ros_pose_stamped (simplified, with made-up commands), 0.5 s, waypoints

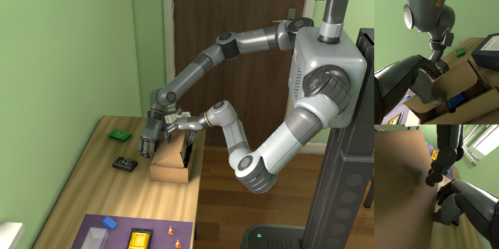R 632 10 54, 5 7 -100, 22 97 8, 28, tips 16 24 123, 26 69 125, 6 69 125, -15 69 121. L 528 7 126, 35 -1 -94, -94 2 -35, 60, tips 17 -8 124, 27 -84 125, 6 -84 125, -16 -84 121. Base. Camera 377 1159 995, 8 -82 -57, -100 -10 0
right_pose: {position: {x: 0.6319, y: 0.0099, z: 0.0545}, orientation: {x: 0.113, y: 0.993, z: 0.037, w: 0.021}}
right_gripper: {position: 0.0284}
right_thumb: {thumb_x: 0.0159, thumb_y: 0.0241, thumb_z: 0.1234}
right_index: {index_x: 0.0255, index_y: 0.0691, index_z: 0.1247}
right_middle: {middle_x: 0.0056, middle_y: 0.0689, middle_z: 0.1249}
right_ring: {ring_x: -0.0146, ring_y: 0.0692, ring_z: 0.1208}
left_pose: {position: {x: 0.5277, y: 0.0075, z: 0.1261}, orientation: {x: -0.687, y: 0.705, z: -0.127, w: 0.122}}
left_gripper: {position: 0.0598}
left_thumb: {thumb_x: 0.0166, thumb_y: -0.0076, thumb_z: 0.1235}
left_index: {index_x: 0.0269, index_y: -0.0838, index_z: 0.1247}
left_middle: {middle_x: 0.0056, middle_y: -0.0839, middle_z: 0.1247}
left_ring: {ring_x: -0.0159, ring_y: -0.0837, ring_z: 0.1212}
base: {forward: 0.0000, left: 0.0000, turn_left: 0.000}

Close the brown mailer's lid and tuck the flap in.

right_pose: {position: {x: 0.6315, y: 0.0103, z: 0.0544}, orientation: {x: 0.114, y: 0.993, z: 0.037, w: 0.021}}
right_gripper: {position: 0.0285}
right_thumb: {thumb_x: 0.0170, thumb_y: 0.0244, thumb_z: 0.1242}
right_index: {index_x: 0.0254, index_y: 0.0693, index_z: 0.1247}
right_middle: {middle_x: 0.0056, middle_y: 0.0687, middle_z: 0.1250}
right_ring: {ring_x: -0.0144, ring_y: 0.0693, ring_z: 0.1207}
left_pose: {position: {x: 0.5164, y: 0.0073, z: 0.1018}, orientation: {x: -0.693, y: 0.711, z: -0.089, w: 0.084}}
left_gripper: {position: 0.0485}
left_thumb: {thumb_x: 0.0165, thumb_y: -0.0089, thumb_z: 0.1238}
left_index: {index_x: 0.0270, index_y: -0.0865, index_z: 0.1247}
left_middle: {middle_x: 0.0056, middle_y: -0.0871, middle_z: 0.1246}
left_ring: {ring_x: -0.0159, ring_y: -0.0867, ring_z: 0.1212}
base: {forward: -0.0001, left: 0.0000, turn_left: 0.000}
